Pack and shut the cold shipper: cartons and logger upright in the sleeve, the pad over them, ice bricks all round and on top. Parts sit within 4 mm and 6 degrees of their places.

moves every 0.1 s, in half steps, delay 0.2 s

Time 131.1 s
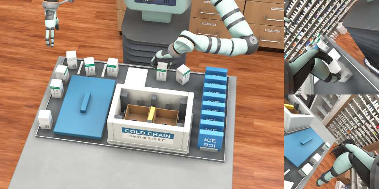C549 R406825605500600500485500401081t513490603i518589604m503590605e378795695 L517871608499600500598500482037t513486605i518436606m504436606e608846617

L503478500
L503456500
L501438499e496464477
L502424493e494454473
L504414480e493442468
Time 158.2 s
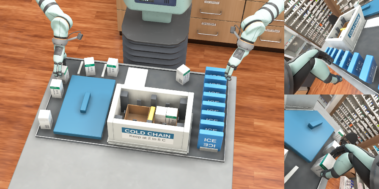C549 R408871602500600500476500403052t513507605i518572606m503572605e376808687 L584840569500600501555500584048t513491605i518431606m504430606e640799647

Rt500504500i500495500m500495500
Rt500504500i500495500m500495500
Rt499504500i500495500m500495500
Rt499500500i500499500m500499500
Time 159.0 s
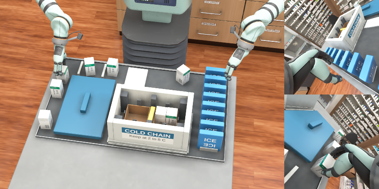C549 R408871602500600500476500403039t513513605i518564605m503564605e376808687 L584840569500600501555500584048t513491605i518431606m504430606e640799647

Rt501513498i500491498m500494499
hold
hold
R500478503
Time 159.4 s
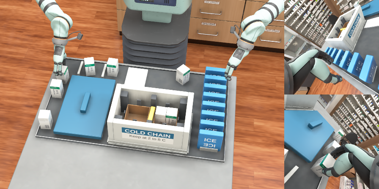C549 R408871602500600500476500403037t513514605i518563605m503564605e376808687 L584840569500600501555500584048t513491605i518431606m504430606e640799647

R501456501
R506436500
R509422498
R518410490
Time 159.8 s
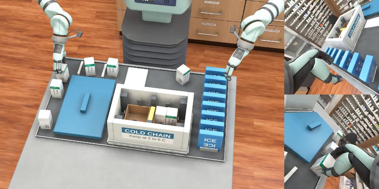C549 R408865602500600500476500403037t513514605i518563605m503563605e377803688 L584840569500600501555500584048t513491605i518431606m504430606e640799647

R531406480
R545414470500498500500
R559428461
R570444453499498499500
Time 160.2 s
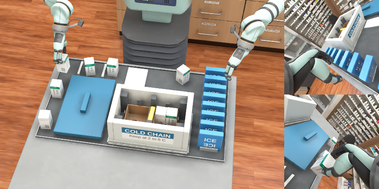C549 R413846599500600500476500403037t513514605i518563605m503563605e377801682 L584840569500600501555500584048t513491605i518431606m504430606e640800647

R578460449
R582472445500498500500
R585480445
R585486445499498501500
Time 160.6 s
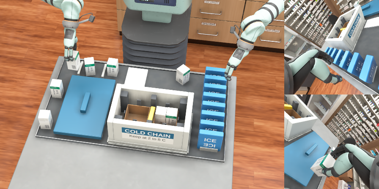C549 R427836589500600500478500403037t513514605i518563605m503563605e380807665 L584840569500600501555500584048t513491605i518431606m504430606e640800647

R585486445497496500500
R585486445
R585488445499498499500
R582488445e575504427
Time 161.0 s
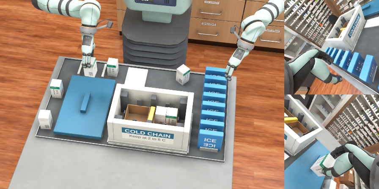C549 R448833575500600501480500402037t513514605i518563605m503563605e396808638 L584840569500600501555500584048t513491605i518431606m504430606e640799647

R584486443499498499500e580506433
R584488443
R582488445497498500500
R582488445
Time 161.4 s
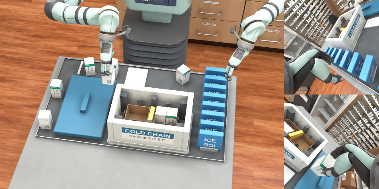C549 R467831562500600501481501402037t513514605i518563605m503563605e414807623 L584840569500600501555500584048t513491605i518431606m504430606e640799647

R579490445497498497500
R574504447497496497500
R566520454
R549538464
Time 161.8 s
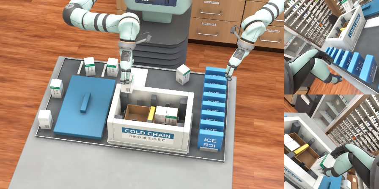C549 R486829550500600501483501402037t513514605i518563605m503563605e434806614 L584840569500600501555500584048t513491605i518431606m504430606e640799647

R530552476
R512552489
R501544499
R497524503
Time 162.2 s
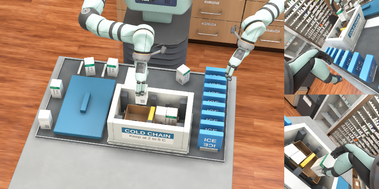C549 R496838542500600501483500401037t513514605i518563605m503563605e443810613 L584840569500600501555500584048t513491605i518431606m504430606e640799647

hold
hold
hold
hold
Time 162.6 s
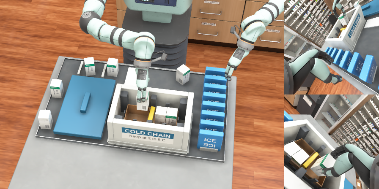C549 R497843542500600500483500401037t513514605i518563605m503563605e443812613 L584840569500600501555500584048t513491605i518431606m504430606e640799647

hold
R496496504
R496496504
hold
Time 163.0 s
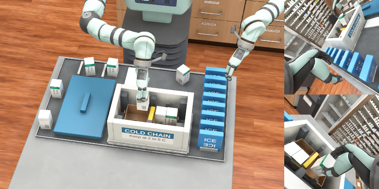C549 R496843542500600500483500401037t513514605i518563605m503563605e443812613 L584840569500600501555500584048t513491605i518431606m504430606e640799647

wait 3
Rt499513498i500492499
hold
hold
R500496503503498503500
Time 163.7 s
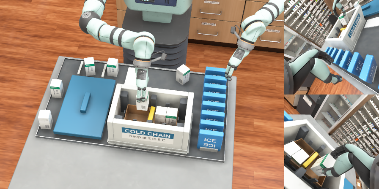C549 R496843542500600500483500401037t512514605i518563605m503564605e442812613 L584840569500600501555500584048t513491605i518431606m504430606e640799647

R500498503504496504500
R500502503503496503500
R497510503
R497526503t502513498
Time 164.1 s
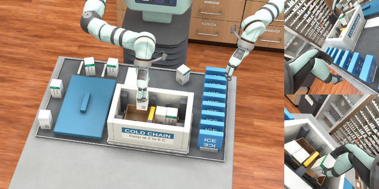C549 R497843542498600502486502401037t512514605i518563605m503564605e444812613 L584840569500600501555500584048t513491605i518431606m504430606e640799647

R497540503
R497536503
R500524503
R501532504
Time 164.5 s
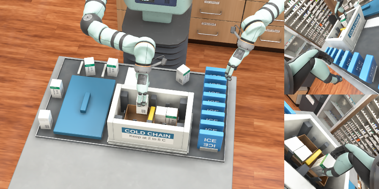C549 R496851542498600502486502401037t513514605i518563605m503563605e443816613 L584840569500600501555500584048t513491605i518431606m504430606e640799647

R503544506
R503548506
R501546507
R500532506
